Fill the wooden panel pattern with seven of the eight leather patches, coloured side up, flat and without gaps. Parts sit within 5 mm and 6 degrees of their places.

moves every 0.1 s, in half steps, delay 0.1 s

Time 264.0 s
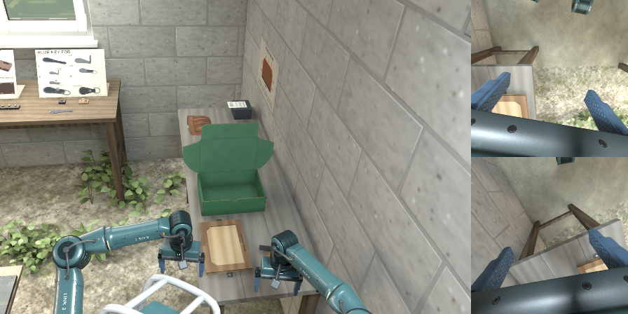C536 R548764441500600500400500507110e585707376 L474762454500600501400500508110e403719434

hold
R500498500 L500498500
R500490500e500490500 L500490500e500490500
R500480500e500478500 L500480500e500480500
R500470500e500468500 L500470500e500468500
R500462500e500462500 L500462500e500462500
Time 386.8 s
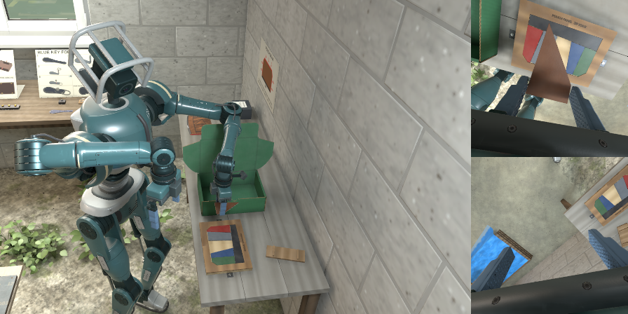C536 R463704462500600500537500593110e390647446 L504775539497600502523502403061e510711612

L481632478498502496500
L490626487
L495616494
L498588499498500499500
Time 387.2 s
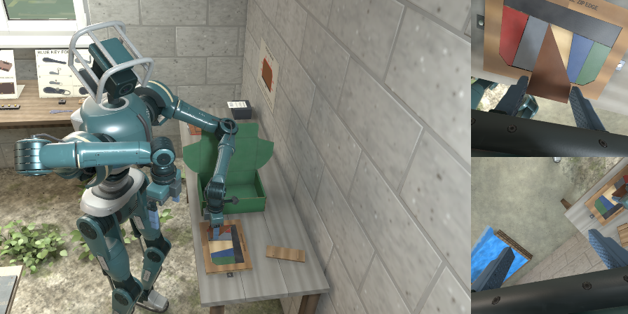C536 R463704462500600500537500593110e390647446 L499802534500600501522501402061e506726605

L500560500
L502530501
L500510500
L500500500
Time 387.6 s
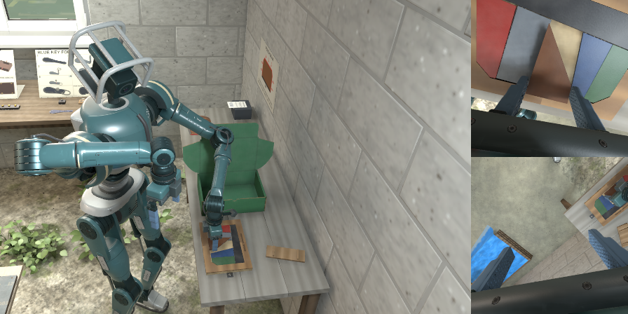C536 R463704462500600500537500593110e390647446 L499816533500600500522500402061e502733602

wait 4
L501498498
Le502492497
hold
hold
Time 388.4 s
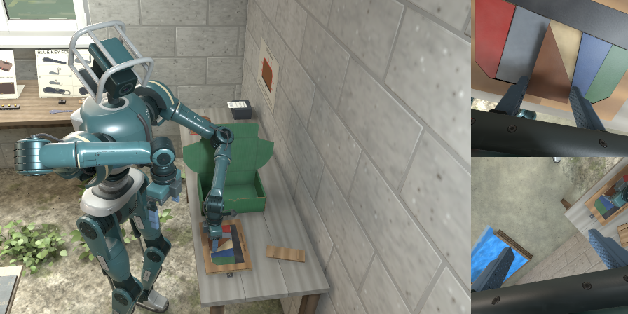C536 R463704462500600500537500593110e390647446 L499816533500600500522500402061e502732602

hold
L503508500
L507514498500500497500
L507512498
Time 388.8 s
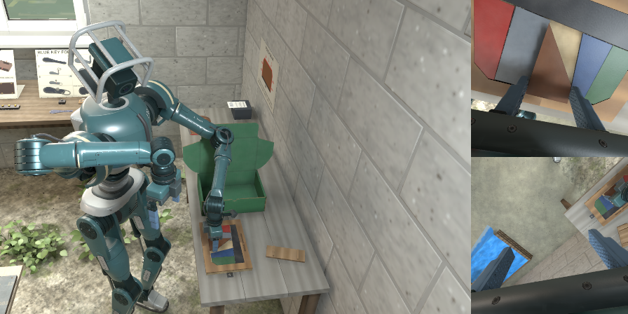C536 R463704462500600500537500593110e390647446 L500817533500600500522500402061e502732602

L503508500
L500506500
hold
hold
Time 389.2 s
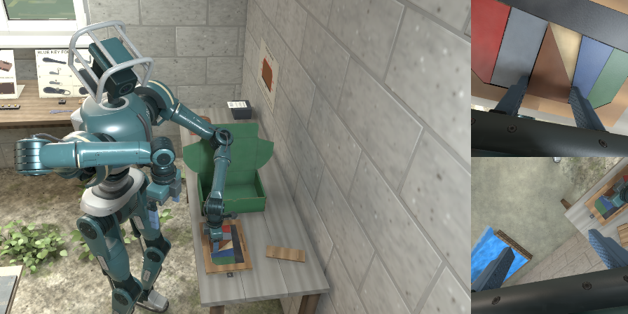C536 R463704462500600500537500593110e390647446 L500819533501600500522500402061e502733601

hold
L500500500500500500510
L500500500500500500506
hold
hold
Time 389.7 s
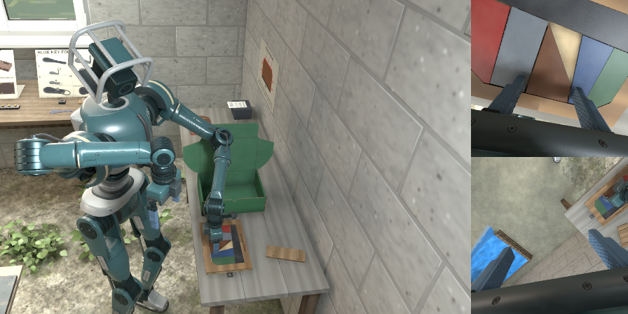C536 R463704462500600500537500593110e390647446 L500819533501600500522500402068e502733601

L500486500500500500510
L500458500
L502442501500500500510
L502444501
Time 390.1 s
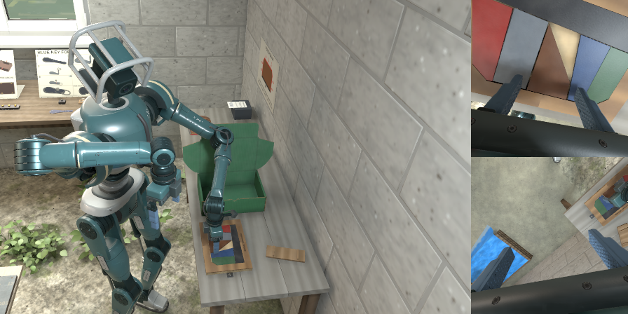C536 R463704462500600500537500593110e390647446 L500815533501600500522499402077e503731602

L500460500
L500480500
hold
hold
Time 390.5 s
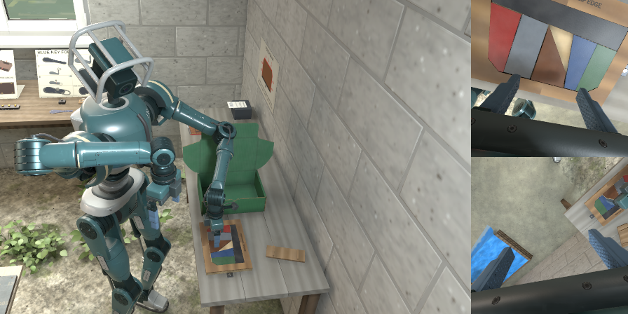C536 R463704462500600500537500593110e390647446 L500807533501600500522499402083e505727604

hold
hold
hold
L498502499
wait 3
L510472490
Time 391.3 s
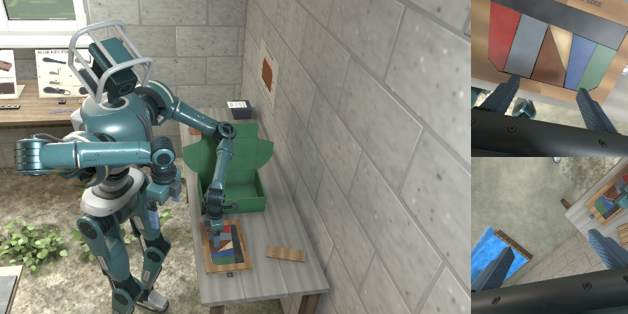C536 R463704462500600500537500593110e390647446 L500807533501600500522500402083e505727603

L523438480
L535404471500498500500
L543382470
L548372476501496498500
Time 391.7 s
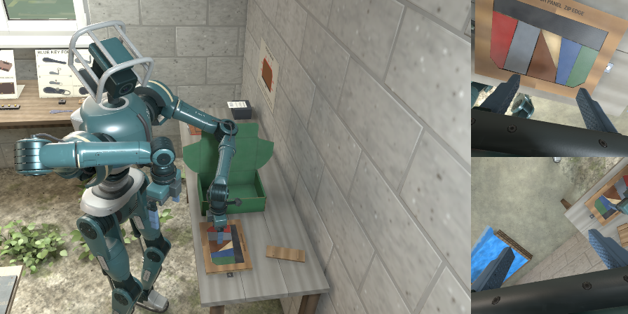C536 R463704462500600500537500593110e390647446 L504795529501600500523500403083e507722602

L551372489501494498500
L554372506501494498500e515426507
L557376524501492498500
L558384546501490498500
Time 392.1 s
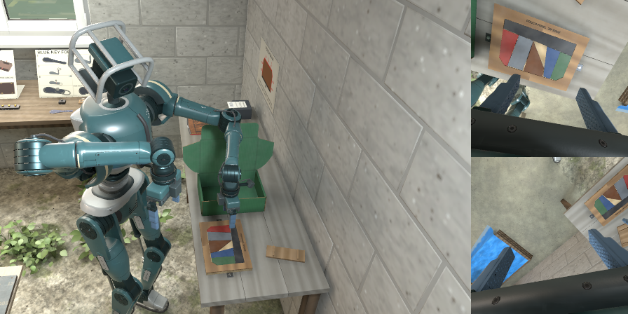C536 R463704462500600500537500593110e390647446 L514768527502600500526500403083e510708601

L556394568502486497500
L552410590502486497500
L550426606501486496500
L545444620501484496500
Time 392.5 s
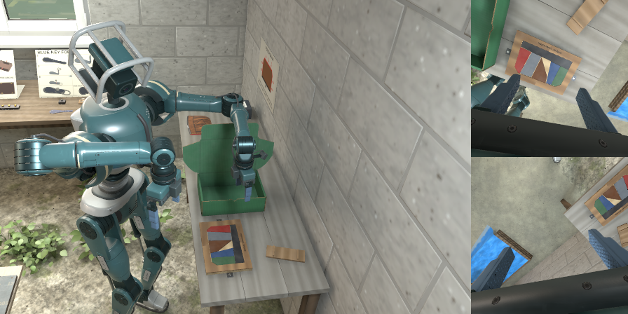C536 R463704462500600500537500593110e390647446 L526745540504600502534500406083e512696613

L540456626502484494497
L538464632502486494500
L535470632502488494496
L534472634502488494500
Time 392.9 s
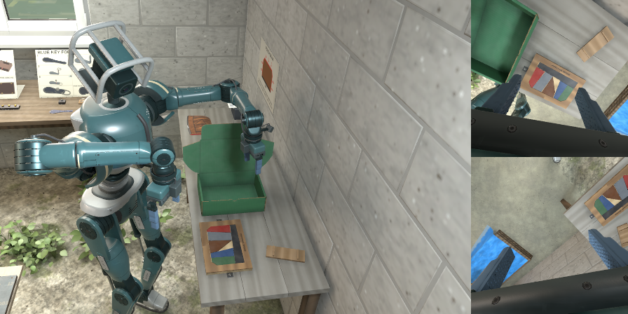C536 R463704462500600500537500593110e390647446 L535735566508600502544499410080e508692635

L534470631500490493495
L533462628499494492500
L534454627499498492495
L536446621499502492500
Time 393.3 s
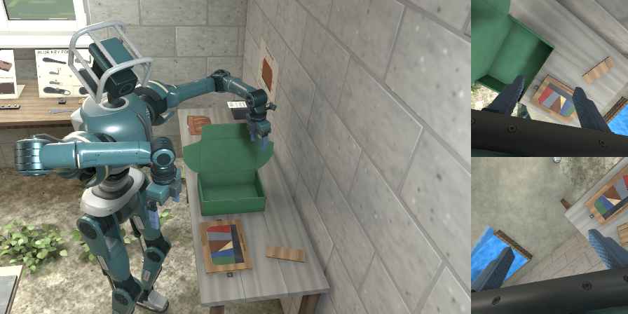C536 R463704462500600500537500593110e390647446 L542728594513599503550496414071e498692656

L540442619496504492496e453488552
L539456620495500496500
L536478628494494501495
L528508629494488505500
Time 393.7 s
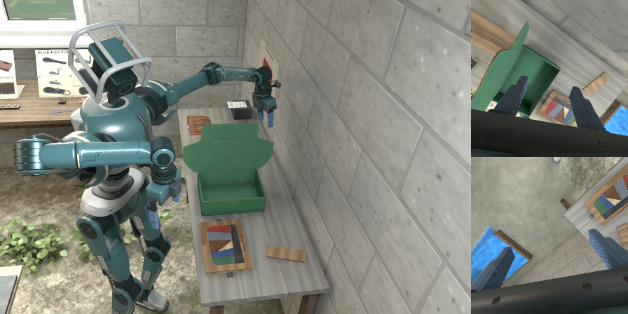C536 R463704462500600500537500593110e390647446 L550718620518598500549491413062e488690667

L516534628495486506496
L502560622497486508500
L488578614498490509495
L477592606500492507500
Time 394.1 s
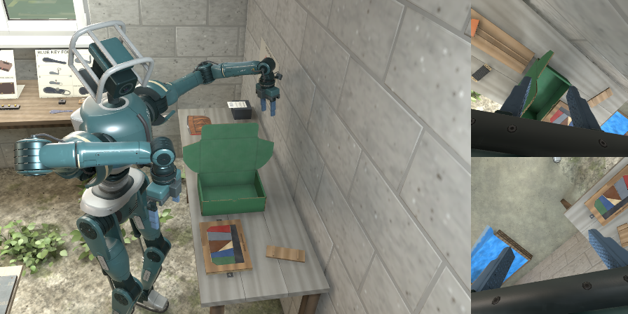C536 R463704462500600500537500593110e390647446 L553723646513599497557490418053e480693674

L470600595501494506497
L465608586502496507500
L462610579502498507500
L461610571502500507500
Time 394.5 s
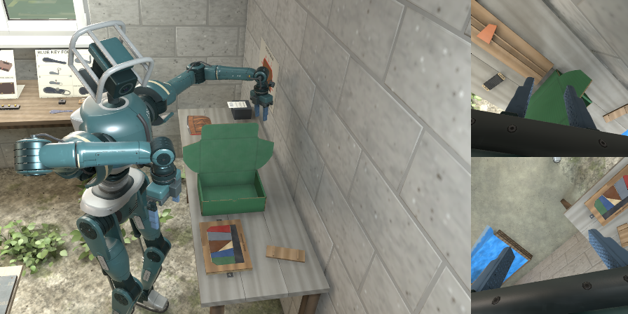C536 R463704462500600500537500593110e390647446 L548744667508600497561493421045e470696681

L459614567501500506500
L459620564502502504500
L461620558502502504500
L464622551502500504500
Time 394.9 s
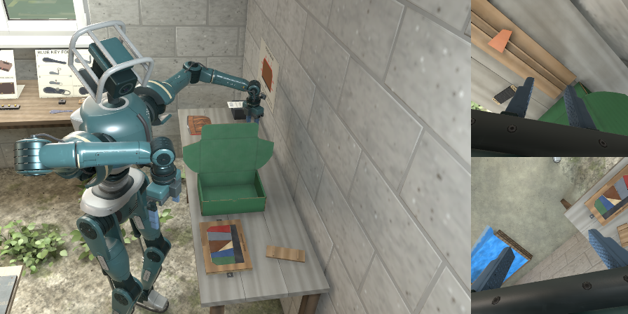C536 R463704462500600500537500593110e390647446 L540769681504600498561496421045e465697683

L468624546502500504500
L473620535502502504500
L479612527
L488588516e538528476
